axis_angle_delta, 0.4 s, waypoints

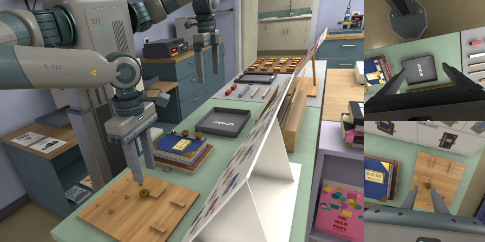R 517 -326 79, 0 0 -100, 12 -99 0, 44. L 459 166 191, 0 1 -100, 0 100 1, 121. Camera 891 -651 431, -53 73 -42, 83 54 -11

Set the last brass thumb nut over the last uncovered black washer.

right position: -0.2 -1.6 -3.2; rotation: -0.05 0.04 1.00 8.5
left position: 0.0 0.0 0.0; rotation: -0.20 0.90 -0.39 0.2
